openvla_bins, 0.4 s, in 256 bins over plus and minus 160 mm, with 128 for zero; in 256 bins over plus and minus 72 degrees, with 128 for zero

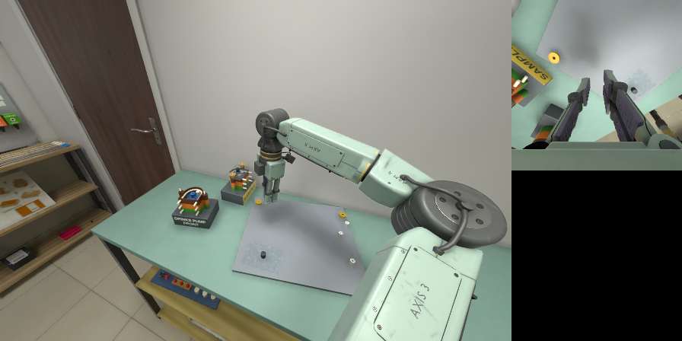R 43 85 576, -1 85 52, 43 47 -77, 21. Base. Camera 1314, 0 -86 -52

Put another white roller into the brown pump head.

202 153 125 128 128 128 44 128 128 128
